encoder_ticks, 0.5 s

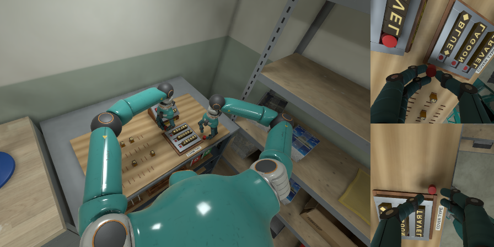R joints 67 72 -50 115 -95 93 33, 423 -267 916, 0 -1 -100, -92 -40 0, 31, tips 0 -25 145, 12 24 146, -12 23 146. L joints 106 21 -80 62 -79 86 -80, 506 -60 939, -9 -3 -100, -79 -61 9, 9, tips 0 13 145, 12 -17 147, -12 -9 144. Torso joints 464. Base. Camera -44 157 1657, 57 -34 -75, -38 -92 14
2805,2869,1484,3360,968,3107,2421,31,0,-25,145,12,24,146,-12,23,146,3249,2282,1136,2758,1149,3029,1141,9,0,13,145,12,-17,147,-12,-9,144,464,0,0,2048

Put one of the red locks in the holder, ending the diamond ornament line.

2805,2870,1485,3361,969,3107,2421,31,0,-25,145,12,24,146,-12,24,146,3223,2231,1137,2711,1161,3019,1133,0,0,8,143,12,-8,144,-12,-9,144,464,0,0,2048
